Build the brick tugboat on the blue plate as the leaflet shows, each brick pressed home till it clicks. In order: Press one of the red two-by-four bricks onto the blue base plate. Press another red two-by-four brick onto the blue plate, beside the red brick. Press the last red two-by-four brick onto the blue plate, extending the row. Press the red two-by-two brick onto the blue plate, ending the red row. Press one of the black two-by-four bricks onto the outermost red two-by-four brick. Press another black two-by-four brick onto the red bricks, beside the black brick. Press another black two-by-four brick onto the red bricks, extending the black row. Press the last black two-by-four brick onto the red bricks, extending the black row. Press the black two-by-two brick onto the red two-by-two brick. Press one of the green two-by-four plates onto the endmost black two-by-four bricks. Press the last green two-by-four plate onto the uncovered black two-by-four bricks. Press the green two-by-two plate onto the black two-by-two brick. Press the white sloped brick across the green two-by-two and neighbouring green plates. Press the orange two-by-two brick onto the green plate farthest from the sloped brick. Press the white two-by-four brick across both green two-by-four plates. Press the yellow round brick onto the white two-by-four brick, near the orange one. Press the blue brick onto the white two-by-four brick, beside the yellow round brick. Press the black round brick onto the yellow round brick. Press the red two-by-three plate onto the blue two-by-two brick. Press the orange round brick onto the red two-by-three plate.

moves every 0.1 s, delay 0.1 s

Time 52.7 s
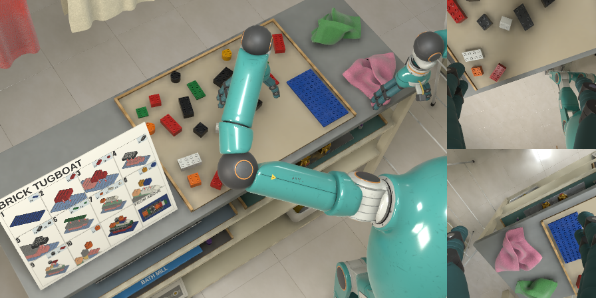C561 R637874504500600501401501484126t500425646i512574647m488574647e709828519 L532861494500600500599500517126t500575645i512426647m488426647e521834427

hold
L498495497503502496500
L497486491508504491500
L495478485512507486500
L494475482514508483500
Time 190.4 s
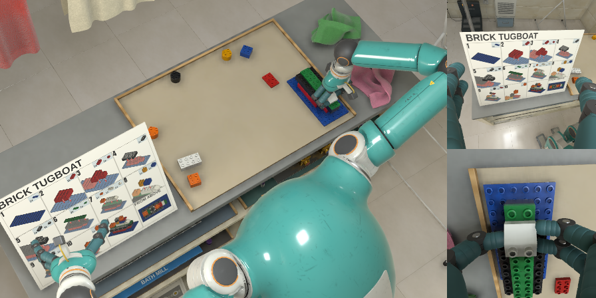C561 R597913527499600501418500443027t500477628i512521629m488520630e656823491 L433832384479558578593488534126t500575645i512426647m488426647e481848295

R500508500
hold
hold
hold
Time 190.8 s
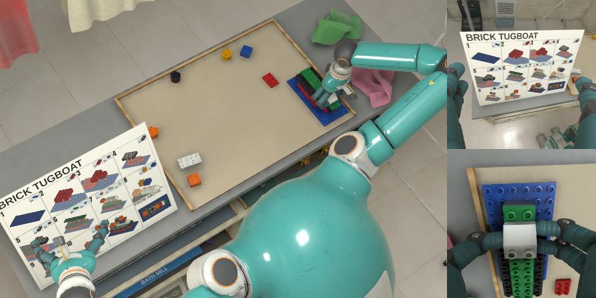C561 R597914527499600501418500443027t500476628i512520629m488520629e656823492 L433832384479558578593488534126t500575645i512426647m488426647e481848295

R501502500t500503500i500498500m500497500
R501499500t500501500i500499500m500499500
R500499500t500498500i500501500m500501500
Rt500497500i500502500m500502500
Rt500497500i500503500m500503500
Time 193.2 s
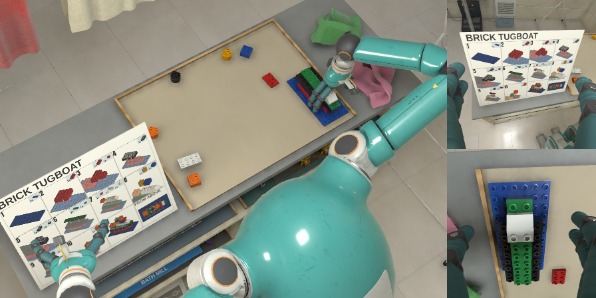C561 R597907527499600501418500443121t500430647i512568648m488569648e657822489 L433832384479558578593488534126t500575645i512426647m488426647e481848295

hold
R500494499500498500500t500508499i500492499m500492499
R498483498500494500500t500511500i500488500m500488500
R489478492500491500500t500510499i500489499m500490499
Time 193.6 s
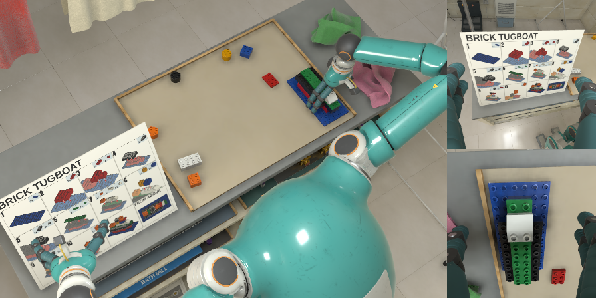C561 R597906526499600501419500442126t500428646i512571647m488572647e657822489 L433832384479558578593488534126t500575645i512426647m488426647e481848295

R475481483500488500500t500509499i500489499m500490499
R465490475500485499500t500507500i500489500m500489500
R459499472500484499500t500506500i500488500m500488500
R457505470499484500500t500506500i500487500m500488500
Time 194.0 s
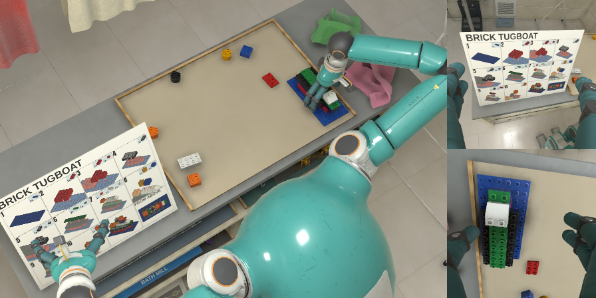C561 R588898520499600501430500429098t500441646i512556646m488556647e656824492 L433832384479558578593488534126t500575645i512426647m488426647e481848295

R457506470499484500500t500507500i500488500m500488500
R457506470499484500500t500507500i500488500m500488500
R456506470500484500500t500508500i500488500m500488500
R456506469500484500500t500509500i500488500m500488500e445530541
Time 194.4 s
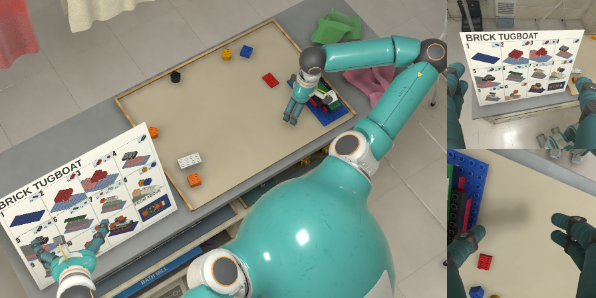C561 R569901508500600500449500414076t500448646i512541647m488542647e643834511 L433832384479559578593488534126t500575645i512426647m488426647e481848295

R456506469500484501500t500510500i500495500m500495500e439525533
R456506470499484500500t500509500i500495500m500495500e434524526
R457506470499484500500t500511500m500496500e432525519
R457506469500484500500t500501500i500499500m500499500e431522512
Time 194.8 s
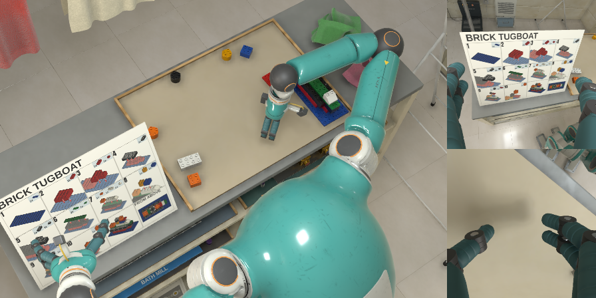C561 R547904495500600500474500404054t500461646i512531647m488532647e610849529 L433832384479559578593488534126t500575645i512426647m488426647e481848295

R457506469500484501500t500504499i500495499m500495499
R457507469500484500500t500504500i500499500m500499500
R457505469500484500500t500505500m500499500
R457505469500484500500t500502500
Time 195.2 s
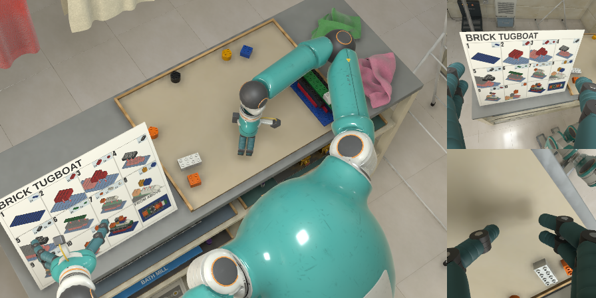C561 R531906484500600500494500400046t500465645i512528646m488528646e588854531 L433832384479559578593488534126t500575645i512426647m488426647e481848295

R457506470499484501500t500504499i500497499m500497499
R459506471499485500500t500502500i500501500m500501500
R461505473500485500500m500501500
R466505476500487501500
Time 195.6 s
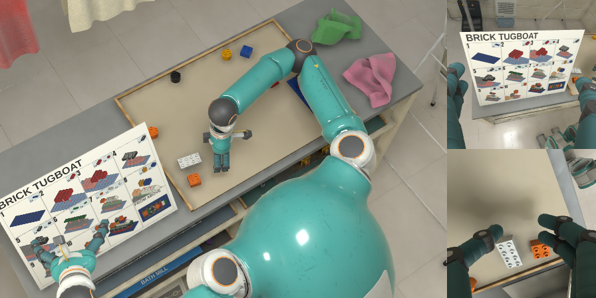C561 R512908472501600500518500402041t500470645i512527646m488528646e563858525 L433832384479559578593488534126t500575645i512426647m488426647e481848295

R472505480500490501500
R480505485500492501500e480499486
R487505491500495501500
R493504496
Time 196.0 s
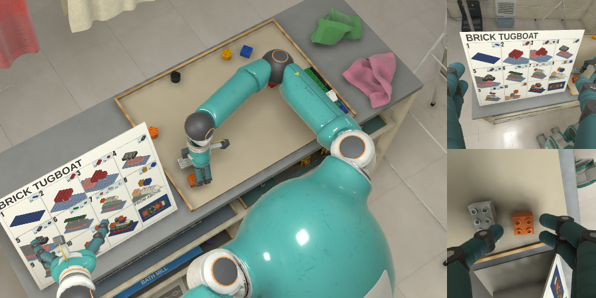C561 R499911464501600500533500406042t500470646i512529646m488529646e550859517 L433832384479559578593488534126t500575645i512426647m488426647e481848295

R497503498
hold
hold
hold
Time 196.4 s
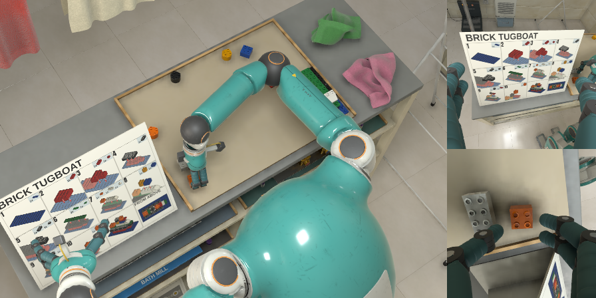C561 R497912462500600500535500406042t500470646i512529646m488529646e548860516 L433832384479558578593488534126t500575645i512426647m488426647e481848295

R501504501500499500500
R502510501
R502515501
R500517501
R500514500
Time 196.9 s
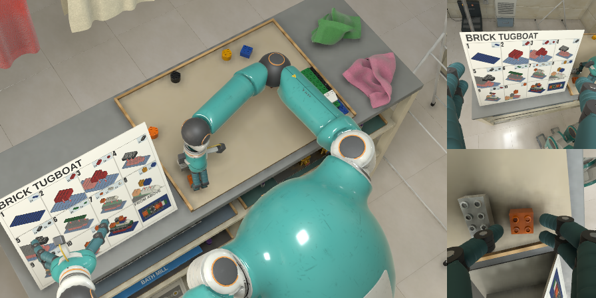C561 R497915463500600500536500407042t500470646i512529646m488529646e549862516 L433832384479558578593488534126t500575645i512426647m488426647e481848295

R500509500t500504500i500496500m500496500
R500504500t500512500i500488500m500489500
R500502500t500512500m500489500
R500501500t500503499i500498500m500498500
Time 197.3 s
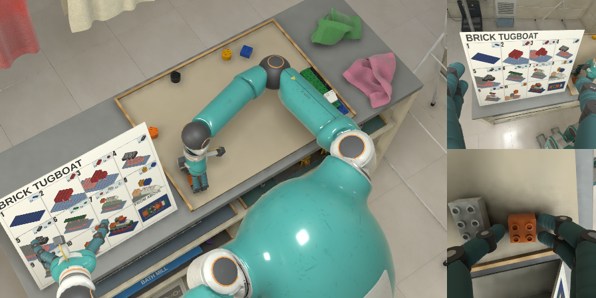C561 R498920463500600500536500407034t500474646i512525647m488525646e549864516 L433832384479558578593488534126t500575645i512426647m488426647e481848295

R500501500t500511495i500492497m500492497
Rt500522490i500484494m500484494
Rt500527487i500479492m500479492
R500498500t500526488
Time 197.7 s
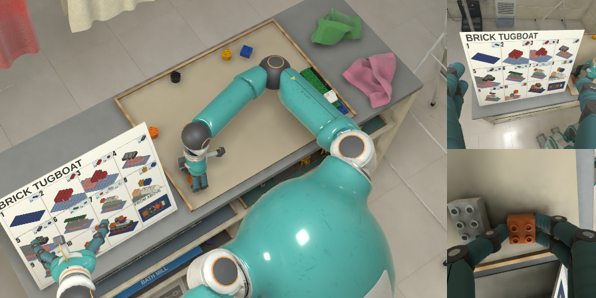C561 R498920463500600500536500407026t500478645i512522646m488522646e549865516 L433832384479558578593488534126t500575645i512426647m488426647e481848295

R501488501t500526488i500478492m500478492
R504478504500501500500
R514474515500507500500
R525477527500513500500
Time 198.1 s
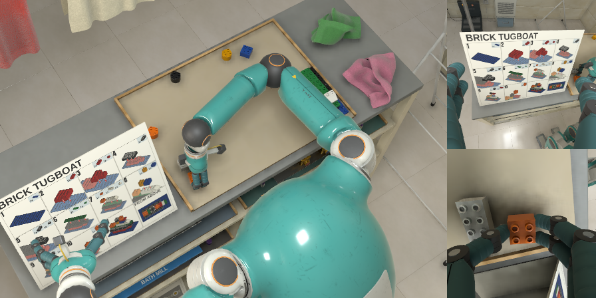C561 R498915463500600500535500406025t500479644i512521646m488522646e550862517 L433832384479558578593488534126t500575645i512426647m488426647e481848295

R532485536500516500500
R535492540500517500500
R536496541500518499500e553492522
R537497540500518499500e556490518
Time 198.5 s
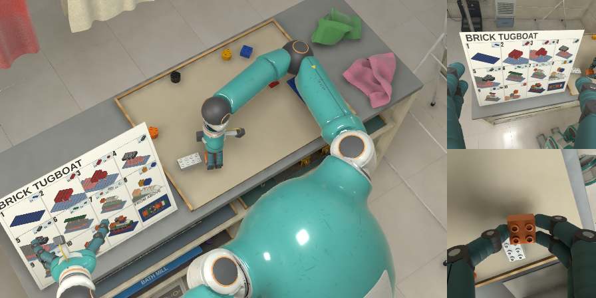C561 R513908479499600500511500401025t500479644i512521646m488522646e573857528 L433832384479558578593488534126t500575645i512426647m488426647e481848295

R536496539500517500500
R536496540500517500500
R536497541500518499500
R536497540500517499500
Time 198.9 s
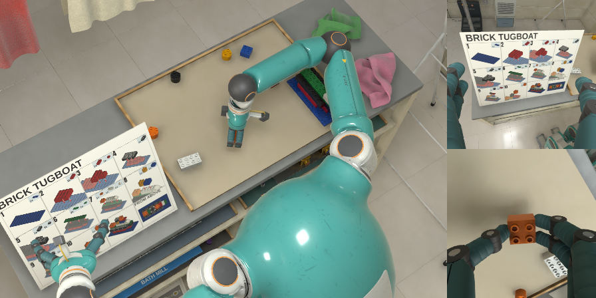C561 R530906495500600500484500401025t500479644i512521646m488522646e598853531 L433832384479558578593488534126t500575645i512426647m488426647e481848295

R536496540500517500500
R536496540500517500500
R536496541500518500500
R536496540500518499500
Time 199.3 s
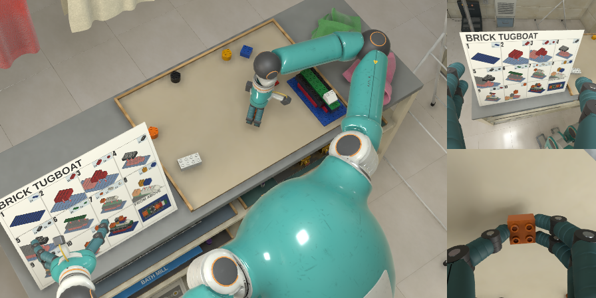C561 R546905512499600500460499408025t500479644i512521646m488522646e622847526 L433832384479558578593488534126t500575645i512426647m488426647e481848295

R536496541501517499500
R536496540501517500500
R536496540500517500500
R536496540500517500500
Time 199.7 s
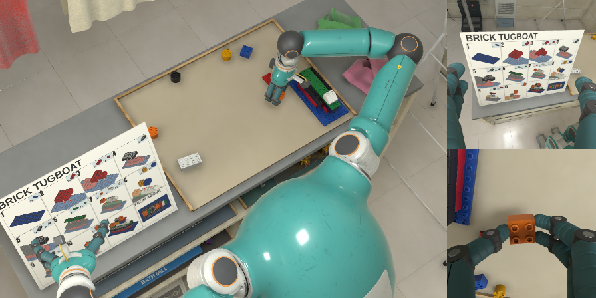C561 R560903527500600500440500420025t500479644i512521646m488522646e634841519 L433832384479558578593488534126t500575645i512426647m488426647e481848295

R534497538500517500500
R532498535500515500500
R526500530501512499500
R521502523501510499500
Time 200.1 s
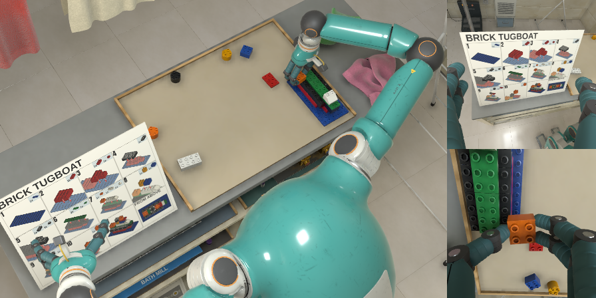C561 R576902542500600499422499437025t500479644i512521646m488522646e643835511 L433832384479558578593488534126t500575645i512426647m488426647e481848295

R514505515500507500500
R507506508
R503505503
hold
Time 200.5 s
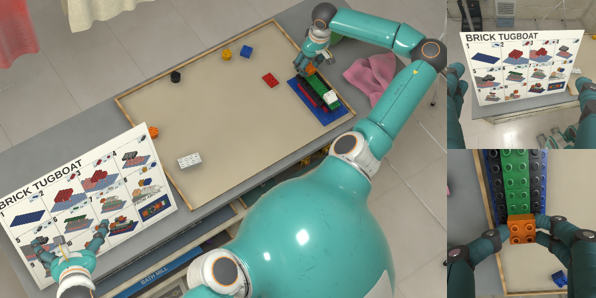C561 R583904549500600500416500445025t500479644i512521646m488522646e645834510 L433832384479558578593488534126t500575645i512426647m488426647e481848295

hold
hold
R499501501
R499503502499500501500
R499504502
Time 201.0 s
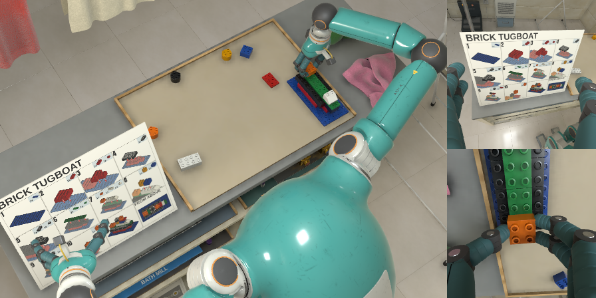C561 R583904550500600500416500445025t500479644i512521646m488522646e645834510 L433832384479558578593488534126t500575645i512426647m488426647e481848295

R500504501t500525489i500478491m500478491
R500504500
R500504500
hold
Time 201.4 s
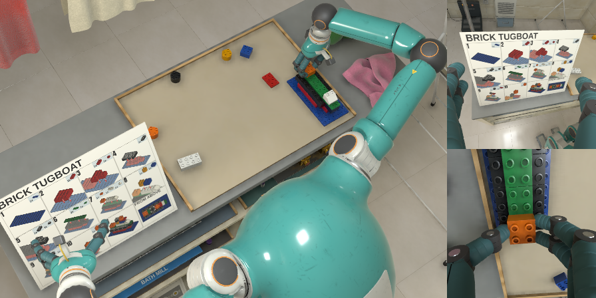C561 R583906550499600499416499445025t500479644i512521646m488522646e644834510 L433832384479558578593488534126t500575645i512426647m488426647e481848295

hold
R500505500500500501500
R500508500
R501509500499500501500
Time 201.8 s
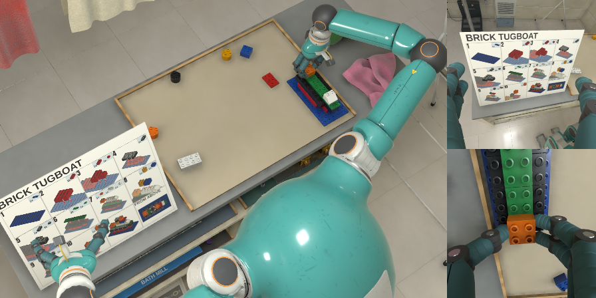C561 R583907550498600499416498445025t500479644i512521646m488521646e645834510 L433832384479558578593488534126t500575645i512426647m488426647e481848295

R501510501499500501500
R500510501
R500510500499500500500t500526488i500479493m500479493
hold
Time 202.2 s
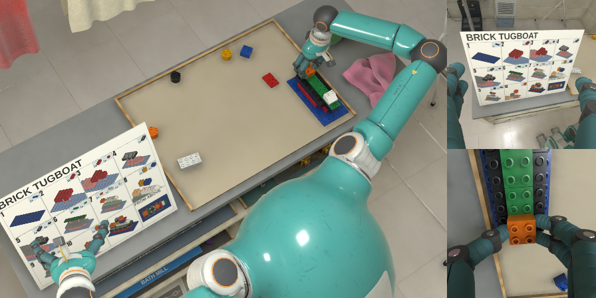C561 R583908550497600499416497445025t500479644i512521646m488521646e645834510 L433832383479558578593488534126t500575645i512426647m488426647e481848295

hold
R500504500t500514495i500489497m500489497
R500500500t500499500i500499500m500499500
R500500500t500498500i500501500m500501500
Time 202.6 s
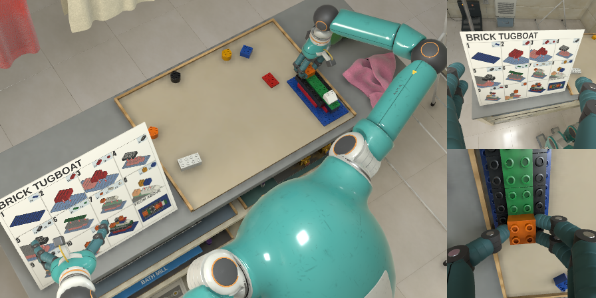C561 R583907550497600498416497445026t500479644i512522646m488522646e645834510 L433832384479558578593488534126t500575645i512426647m488426647e481848295

R500500500t500498500i500502500m500502500
Rt500499500
Rt500499500
R500498500t500496500i500504500m500503500
R498488498t500493501i500507500m500506500
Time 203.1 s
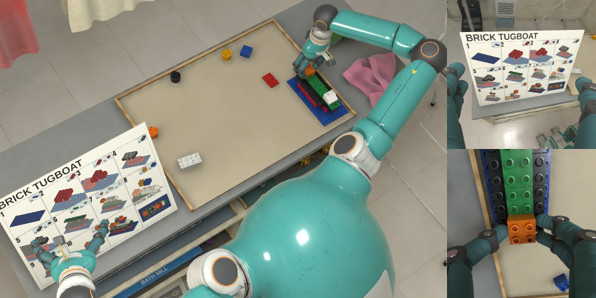C561 R583907550497600498416496445032t500476644i512524646m488524646e645834510 L433832384479558578593488534126t500575645i512426647m488426647e481848295

R494479494500498500500t500493501m500506500
R481480483500491500500
R468488472500485500500i500502500
R461497466500482499500m500501500
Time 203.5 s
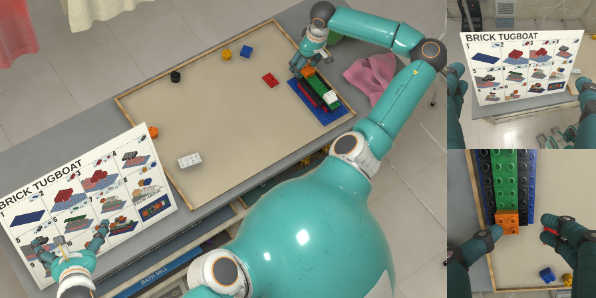C561 R577900545497600498421496438045t500469645i512531646m488530646e644834510 L433832384479558578593488534126t500575645i512426647m488426647e481848295

R460503464500481499500t500499500m500501500e477513519
R459506463500480500500e473514520
R458505463500480500500
R460507463500481500500
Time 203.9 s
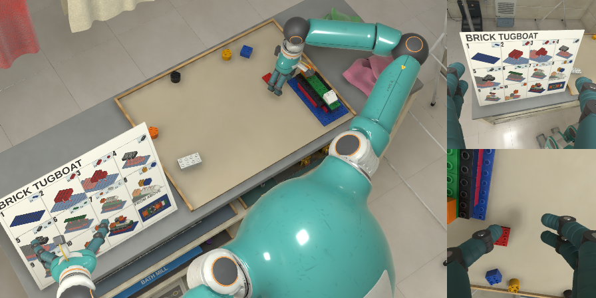C561 R559901531498600498442497419046t500468645i512531646m488531646e635840518 L433832384479559578593488534126t500575645i512426647m488426647e481848295

R459506463500481500500
R459506463500481500500
R458506464501481500500
R459506463501481500500
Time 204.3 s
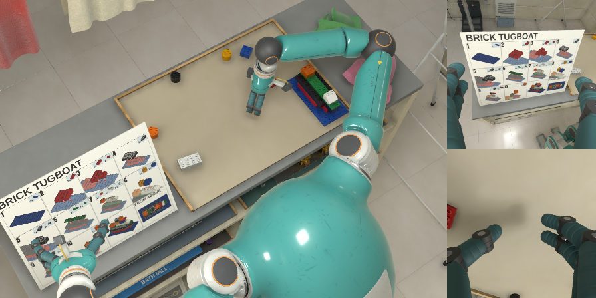C561 R541904515500600498467498405047t500468645i512531646m488531646e617848528 L433832384479559578593488534126t500575645i512426647m488426647e481848295

R459506463500481500500e445512505
R459506463500480500500
R459506464500481500500
R459506463500481501500
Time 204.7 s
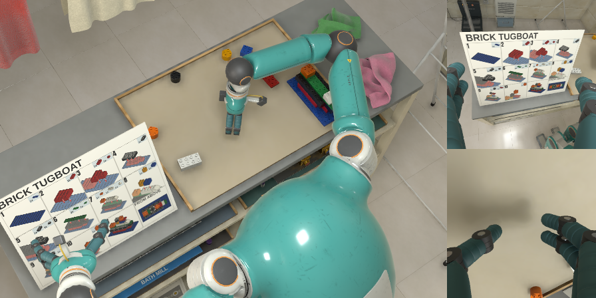C561 R520907499501600499499499400047t500468645i512531646m488531646e587856531 L433832384479559578593488534126t500575645i512426647m488426647e481848295

R459506463500481501500
R461505465501481501500
R464505467501483500500
R470505472500486500500
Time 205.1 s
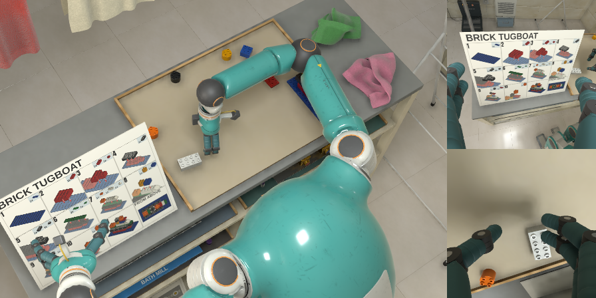C561 R504909486501600500524500403047t500468645i512531646m488531646e569859527 L433832384479559578593488534126t500575645i512426647m488426647e481848295

R476505478500488501500e472500485
R483505485500492501500
R489504491500495501500
R495504496
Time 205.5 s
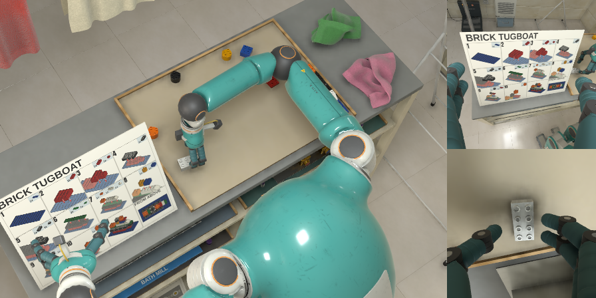C561 R495911478501600500538500408047t500468645i512531646m488531646e556859521 L433832384479559578593488534126t500575645i512426647m488426647e481848295

hold
R500500500
hold
R500500500
R500505500
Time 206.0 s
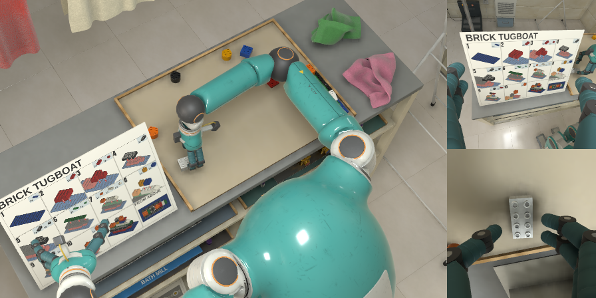C561 R494911477500600500539500408047t500468645i512531646m488531646e554860520 L433832384479558578593488534126t500575645i512426647m488426647e481848295

R501510500
R501515500
R500517500t500504500i500496500m500496500
R500515500t500512500i500488500m500489500
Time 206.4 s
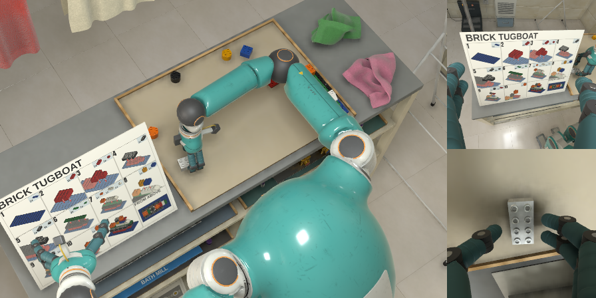C561 R494917477500600500539500408045t500468645i512531646m488531646e555863520 L433832384479558578593488534126t500575645i512426647m488426647e481848295

R500510500m500489500
R500505500t500511500i500489500m500489500
Rt500506498i500495499m500495499
Rt500517493i500488496m500488496
Rt500526487i500480492m500480492
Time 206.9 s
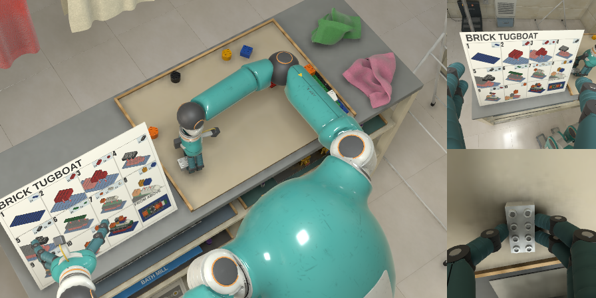C561 R494919477500600500539500408028t500477646i512522647m488522647e555865520 L433832384479558578593488534126t500575645i512426647m488426647e481848295

R500499501t500527487i500480492m500480492
R501490501t500528487i500478491m500478491
R504479503500501500500
R514473509500507500500
